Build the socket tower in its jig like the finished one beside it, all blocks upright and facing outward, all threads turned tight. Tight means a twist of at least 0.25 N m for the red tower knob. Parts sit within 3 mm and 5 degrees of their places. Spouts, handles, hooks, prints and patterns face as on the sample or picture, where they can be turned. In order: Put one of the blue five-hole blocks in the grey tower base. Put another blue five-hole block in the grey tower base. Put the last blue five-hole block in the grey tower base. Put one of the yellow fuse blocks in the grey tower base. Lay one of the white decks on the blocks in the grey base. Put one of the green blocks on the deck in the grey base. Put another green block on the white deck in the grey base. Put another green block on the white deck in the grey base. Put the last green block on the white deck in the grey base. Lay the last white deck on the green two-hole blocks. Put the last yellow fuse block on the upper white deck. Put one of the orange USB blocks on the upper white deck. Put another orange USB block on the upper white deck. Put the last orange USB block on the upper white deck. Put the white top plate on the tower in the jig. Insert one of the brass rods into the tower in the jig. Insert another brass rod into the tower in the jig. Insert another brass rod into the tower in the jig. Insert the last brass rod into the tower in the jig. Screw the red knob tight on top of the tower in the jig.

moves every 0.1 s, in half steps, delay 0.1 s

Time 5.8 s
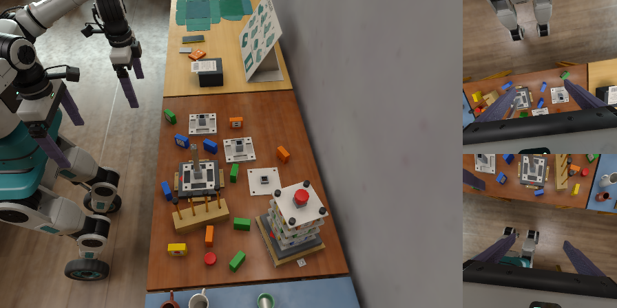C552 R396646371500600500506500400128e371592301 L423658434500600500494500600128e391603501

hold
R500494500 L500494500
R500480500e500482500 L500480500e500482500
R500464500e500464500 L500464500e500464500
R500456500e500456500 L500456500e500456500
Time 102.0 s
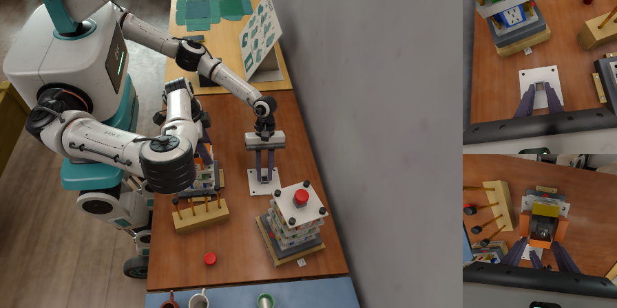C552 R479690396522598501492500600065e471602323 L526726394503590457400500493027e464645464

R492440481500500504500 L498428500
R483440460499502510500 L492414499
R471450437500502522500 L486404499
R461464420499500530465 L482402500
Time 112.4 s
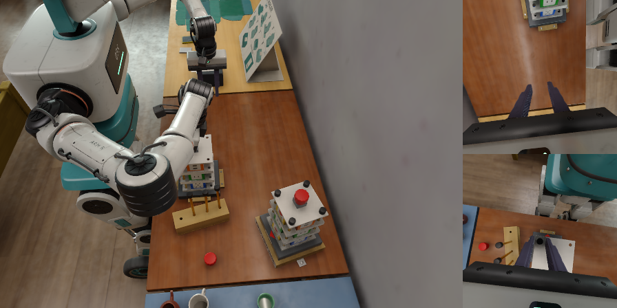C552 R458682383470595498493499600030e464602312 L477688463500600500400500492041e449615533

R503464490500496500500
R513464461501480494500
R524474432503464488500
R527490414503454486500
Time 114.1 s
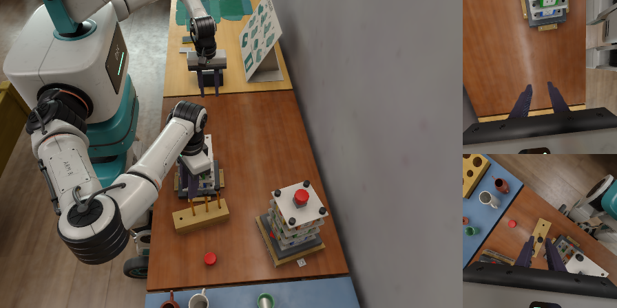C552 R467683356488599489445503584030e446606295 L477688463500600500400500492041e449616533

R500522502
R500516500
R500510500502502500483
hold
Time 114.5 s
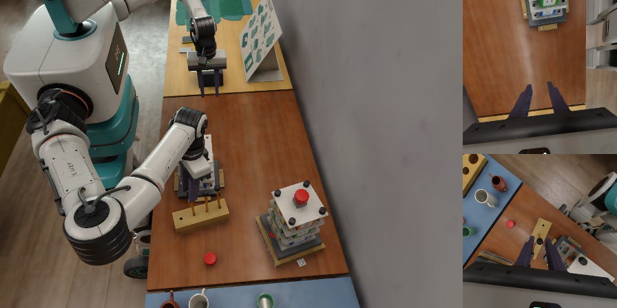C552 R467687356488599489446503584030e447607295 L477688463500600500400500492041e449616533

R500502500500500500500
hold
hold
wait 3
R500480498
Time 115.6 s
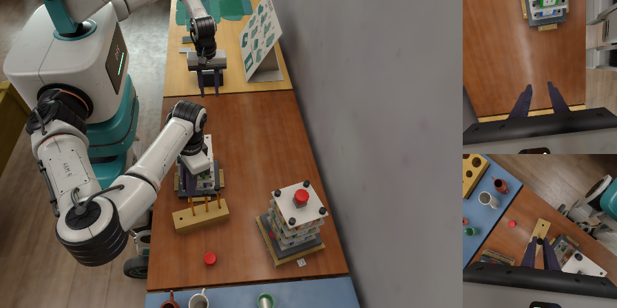C552 R467679356488599489446503584016e445605294 L477688463500600500400500492041e449616533

R499400510e499454510
R496398518
R494402526500498502500
R491408539502498502500
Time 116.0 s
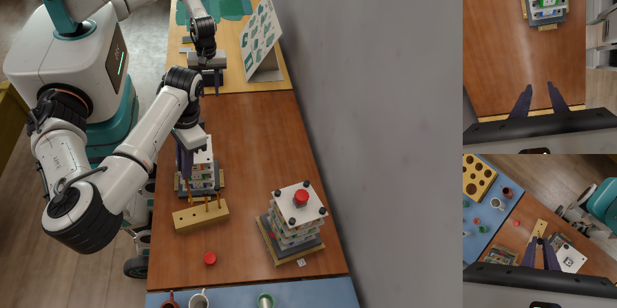C552 R466657358488599489446503584016e445596296 L477688463500600500400500492041e449616533

R487418555
R484434573e531442555
R483450587502498500500e533440565
R480470595e534450571
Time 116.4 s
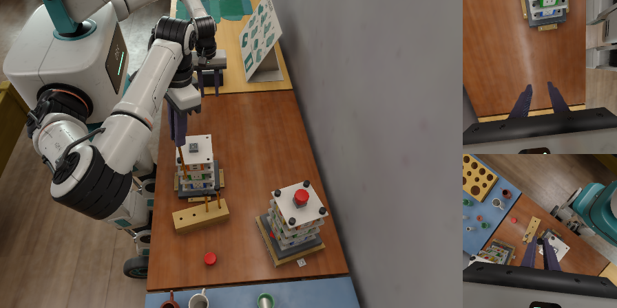C552 R464639370488599490445502584016e450585306 L477688463500600500400500492041e449616533

R478486596e536458577
R478494594e534466577
R480500591504498500500e528472575
R483508577e521482564
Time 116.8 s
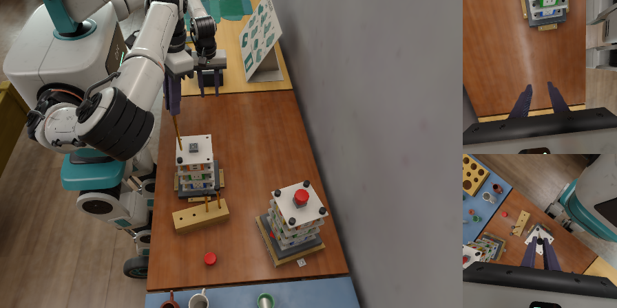C552 R459634391488599490444502583016e458575323 L477688463500600500400500492041e449615533

R487514561e518490552
R493520538e513498531
R497524516
R500518504
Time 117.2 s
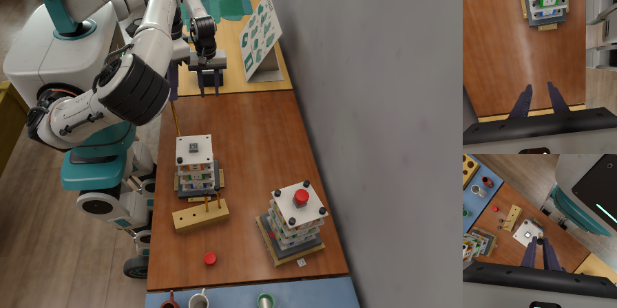C552 R456637404488599491443500582016e462572335 L477688464500600500400500492041e449615533

hold
hold
R500500500
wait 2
R500508500
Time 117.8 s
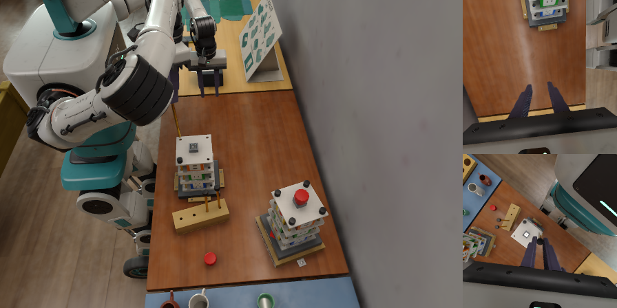C552 R456640405488599492444500583016e463573335 L477688463500600500400500492041e449616533

R500514500500500502500
R500514500
R500512500
R498512500
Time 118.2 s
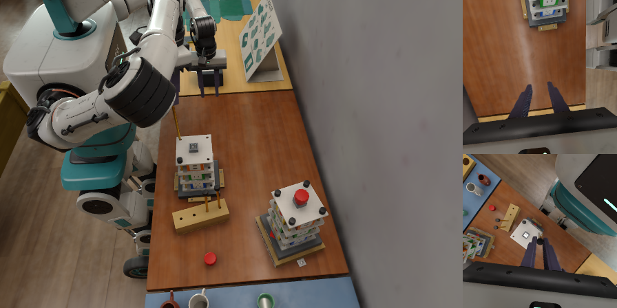C552 R456642405487599492444500583016e463574336 L477688463500600500400500492041e449616533

R500514500
R500524500
R500536500
R500550500
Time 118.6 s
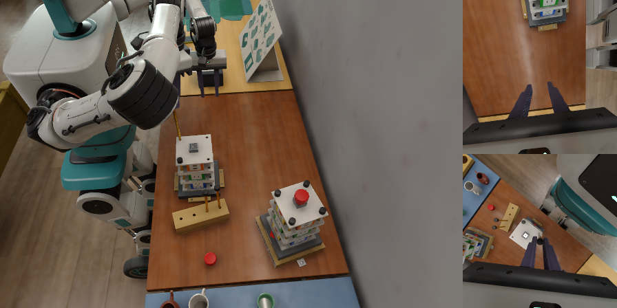C552 R456646405487599492444500583016e464575336 L477688463500600500400500492041e449616533

R500558500
R500562500
R500564502
R500564500e513520509
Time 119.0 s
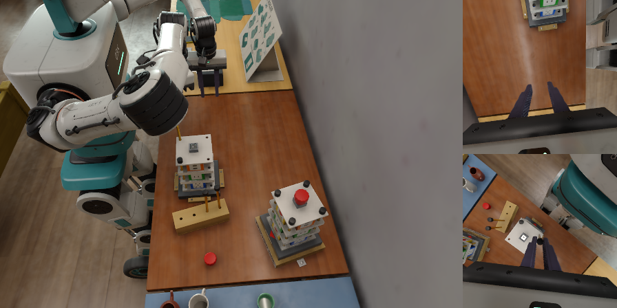C552 R456658405487599491444500583016e468580337 L477688463500600500400500492041e449616533

R500562500
R500558500
R500552500
R500544500
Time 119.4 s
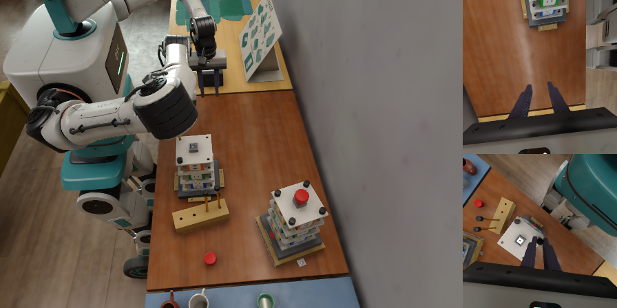C552 R456672405487599491444500583016e471585339 L477688463500600500400500492041e449616533

R500536500
R500528500
R500520500
R500510500
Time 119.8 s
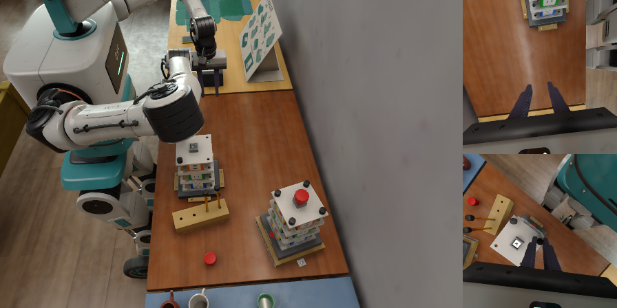C552 R456681405487599492444500583016e473589340 L477688463500600500400500492041e449616533

hold
hold
R500500500500500500514
hold
hold
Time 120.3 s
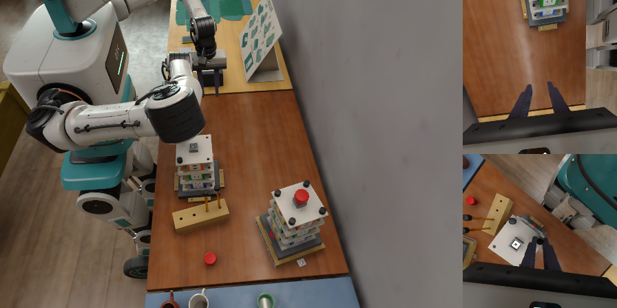C552 R456682405487599492444500583016e474590341 L477688463500600500400500492041e449616533

hold
R500496500
R500482498
R503466492
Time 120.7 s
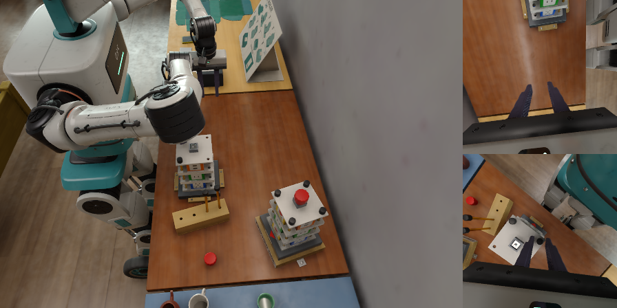C552 R456681405487599492444500583030e474590341 L477688463500600500400500492041e449616533

R513464471502500498500
R525470446502500496500
R534476427504502496500e459496412
R539482419504502496500
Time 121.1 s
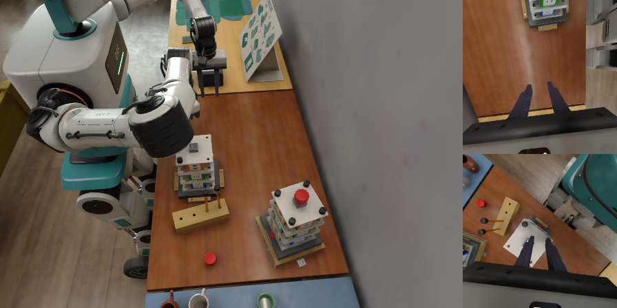C552 R460674397489599493444499583030e470588331 L477688463500600500400500492041e449616533

R539488415504502494500
R541492415504502494500
R542496413504500494500
R539502415504500494500
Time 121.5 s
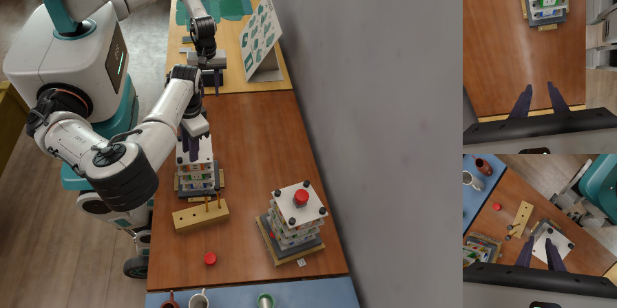C552 R469672378493600498445497583030e457591309 L477688463500600500400500492041e449616533

R537510421503502494500
R534516431502502496500
R527526446502500496500
R517534461e475516482
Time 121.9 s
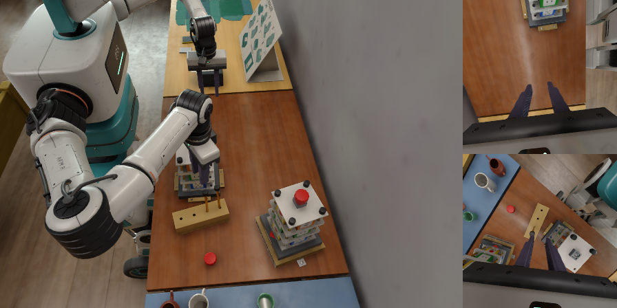C552 R476674362496600502446496584030e444600295 L477688463500600500400500492041e449616533

R510534479
R507528493
R500518498
hold
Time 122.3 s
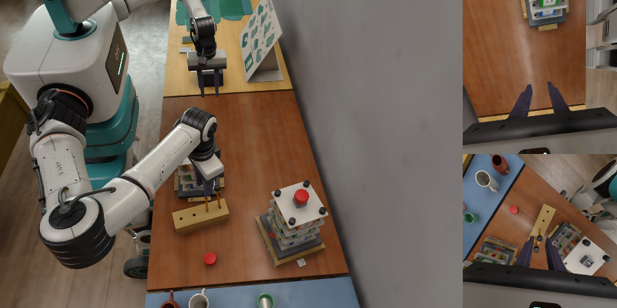C552 R478681357497600502445496584030e441603293 L477688463500600500400500492041e449616533

hold
hold
hold
R500510502
R500522502500502498500
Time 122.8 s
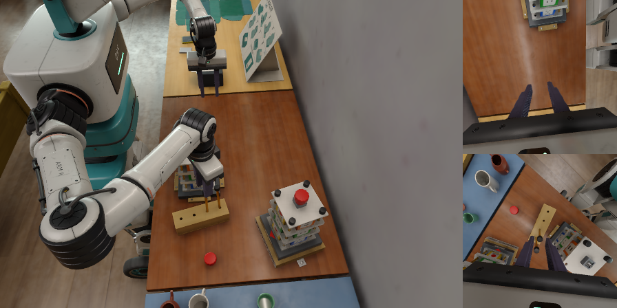C552 R478681357497600502445497584030e441603293 L477688463500600500400500492041e449616533

R498526502
R500522500
R500516500
R500510500500500500483
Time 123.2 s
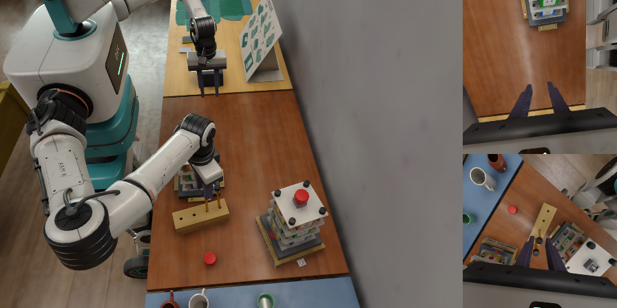C552 R478686358498600502446497584030e442605293 L477688463500600500400500492041e449616533

hold
R500502500
hold
hold
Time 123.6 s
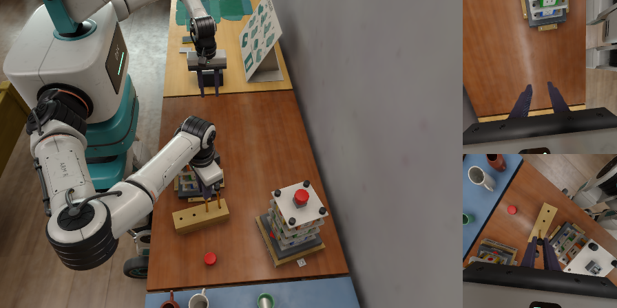C552 R478687358498600502446497584016e442605293 L477688463500600500400500492041e449616533

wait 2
R500482500
R500460500
R500440500
R500424502
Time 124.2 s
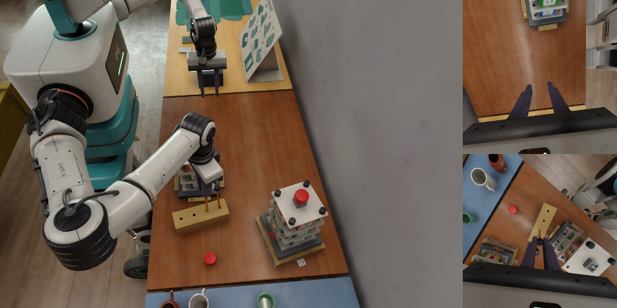C552 R478683358498600502446497584016e441604292 L477688463500600500400500492041e449616533

R501412506e497464508
R501406514498498500500
R502406526
R501412538
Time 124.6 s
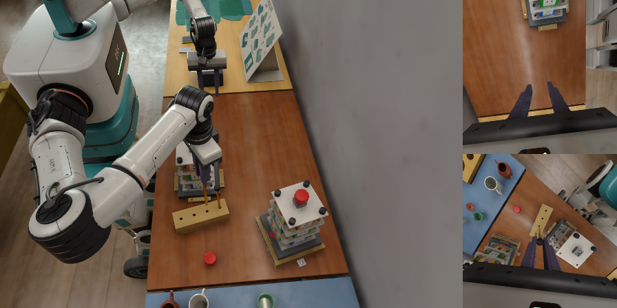C552 R478665359498600502445498584016e441597294 L477688463500600500400500492041e449616533

R502418552498498500500
R503426562498498498500
R504438567e530446553
R505448565500498498500e526450552
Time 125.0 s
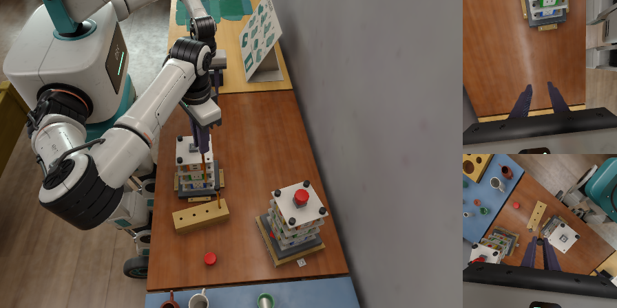C552 R478646370499600500444499583016e447587303 L477688463500600500400500492041e449616533

R503460558
R502476552
R503500534
R501518514
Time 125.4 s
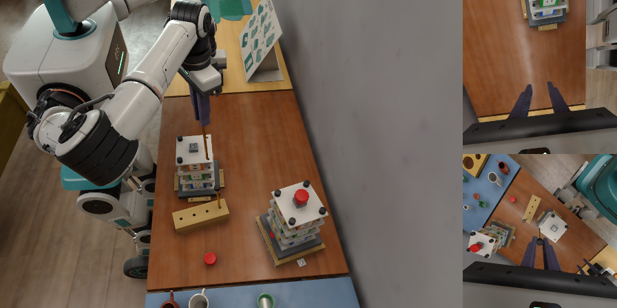C552 R479637383500600500444500583016e453578314 L477688463500600500400500492041e449615533

R500516502
R500506500
hold
hold
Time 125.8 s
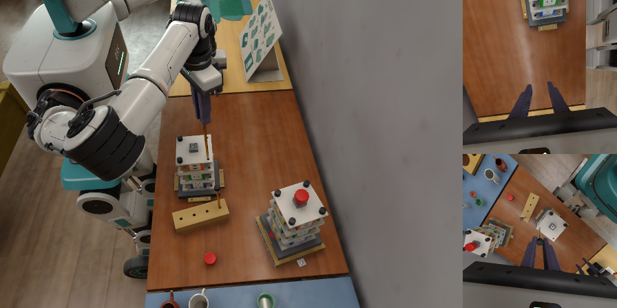C552 R479640385500600500444500583016e454578315 L477688463500600500400500492041e449616533

hold
R502508500
R502514500502500498500
R500514500
R500512500
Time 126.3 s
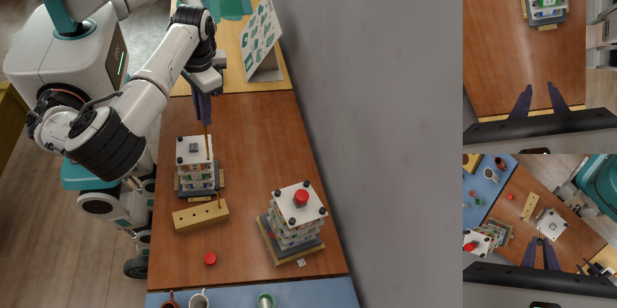C552 R479642385500600501444500583016e454579314 L477688463500600500400500492041e449616533

R500512500
R500514500
R500524500
R500536500
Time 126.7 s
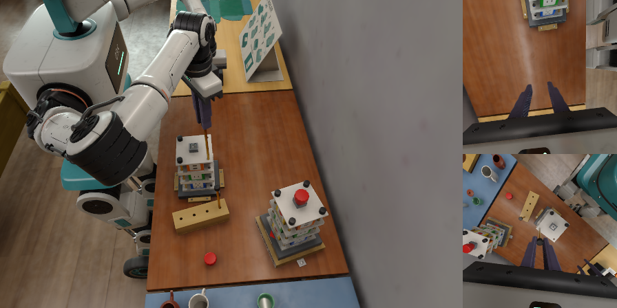C552 R479644385500600501444499583016e455580314 L477688463500600500400500492041e449616533

R500548500
R500558500e508516499
R500564500e508516499
R500564500
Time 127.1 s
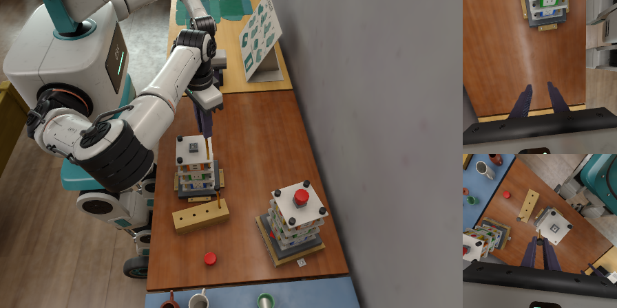C552 R479655385500600501444499583016e456584313 L477688463500600500400500492041e449616533

R500564500
R500562500
R500558500
R500552500
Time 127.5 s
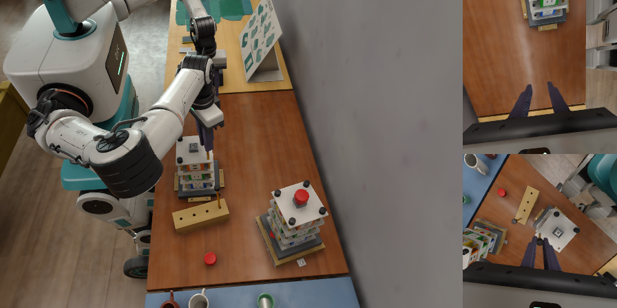C552 R479669385500600501444499583016e459589313 L477688463500600500400500492041e449616533

R500544500
R500536500
R500528500
R500520500e504502504
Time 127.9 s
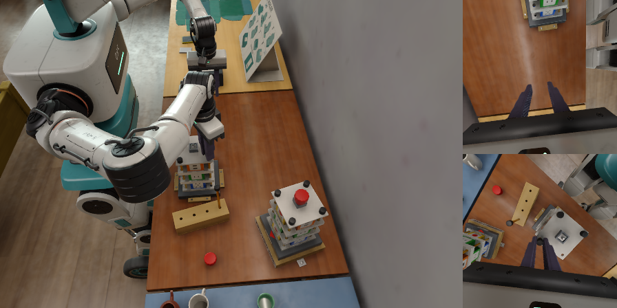C552 R479679385500600501444499583016e462593314 L477688463500600500400500492041e449616533

R500510500
hold
hold
R500500500500500500514
hold
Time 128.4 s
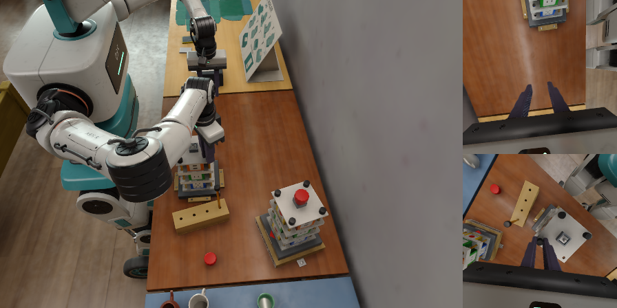C552 R479682385500600501444499583016e462594314 L477688463500600500400500492041e449616533

hold
hold
hold
hold
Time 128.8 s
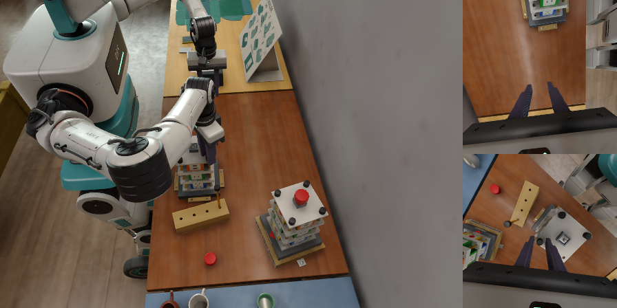C552 R479682385500600501444499583030e462594314 L477688463500600500400500492041e449616533

R500496500
R500480498
R503466492500496500500
R509464469500482500500
R517472441498466500500
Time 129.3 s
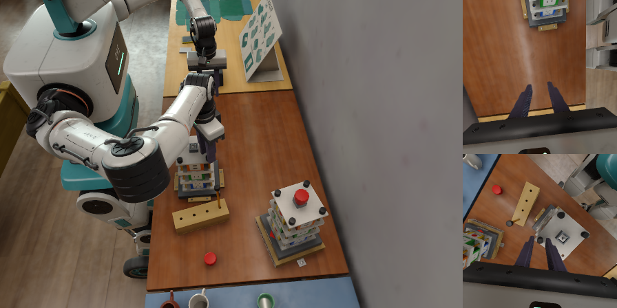C552 R480678384501600501443499582030e461592313 L477688463500600500400500492041e449616533

R523488424496454498500
R525502422496450498500
R520514431496454498500
R517522447496464498500e472516472
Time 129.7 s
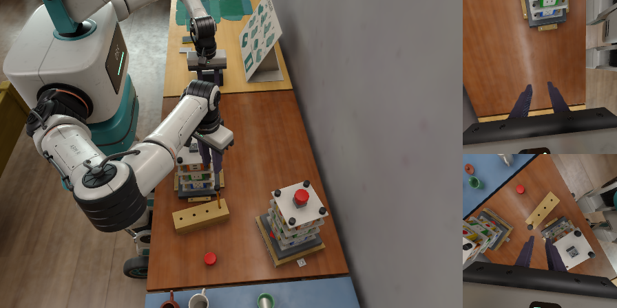C552 R484675370501600500420501560030e452596302 L477688463500600500400500492041e449616533

R509528467498480500500
R505526484
R502518496498498500500
hold
